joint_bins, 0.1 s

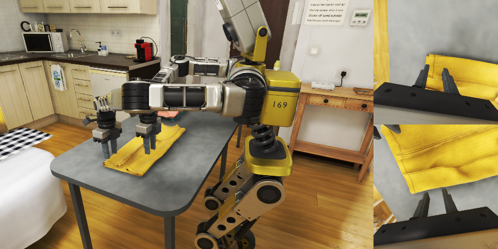R joints 93 -7 -106 78 -83 75 -86, 391 110 78, -1 0 -100, -19 -98 0, 32. L joints 93 21 -114 66 -78 70 32, 548 145 54, 0 0 -100, -19 -98 0, 33. Torso joints 378. Base. Camera 86 857 545, 19 -89 -41, -98 -22 2

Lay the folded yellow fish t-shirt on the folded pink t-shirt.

124 119 128 114 128 129 123 75 128 128 128 128 128 128 128 75 128 128 128 128
